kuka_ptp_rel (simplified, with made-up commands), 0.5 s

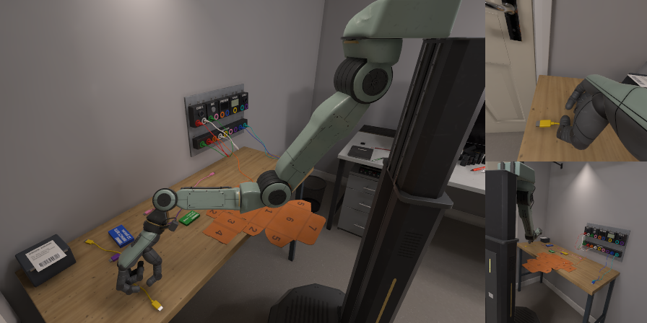R joints -26 29 66 34 -69 -20, 597 411 44, -29 25 -92, 66 75 0, 6, tips 22 38 129, 24 74 131, 8 52 89, -14 48 80. Torso joints 697. Base. Camera 182 762 689, 27 -85 -45, -95 -30 0

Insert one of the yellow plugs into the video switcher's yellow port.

PTP_REL {A1 1.41, A2 7.98, A3 -17.11, A4 7.00, A5 -2.49, A6 -17.69}
GRIP(6.8)
